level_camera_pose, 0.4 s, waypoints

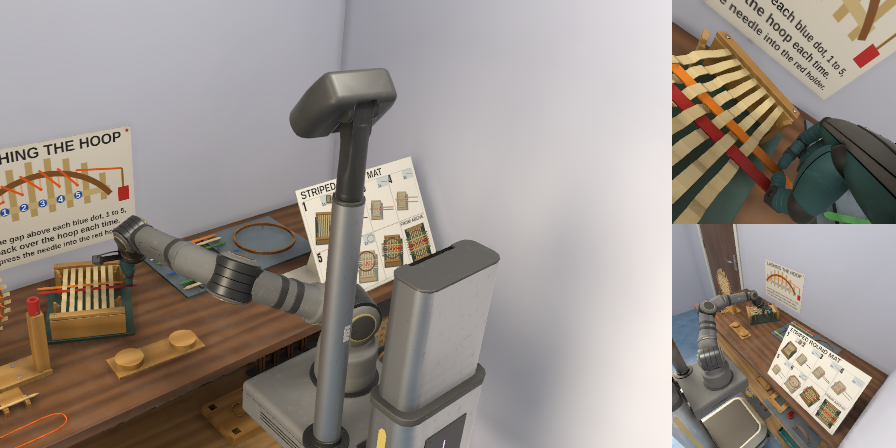R -420 931 1421, 0 100 0, -29 0 96, 1, tips 15 28 90, 16 46 92, 5 38 53. Base. Camera 990, 4 46 89, 100 -8 0
R395733605500600500471500596001t500500500i500500500m500500500 B500500500

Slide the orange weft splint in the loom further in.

R395732605500600500471500596008t500495500i499508500m500499504
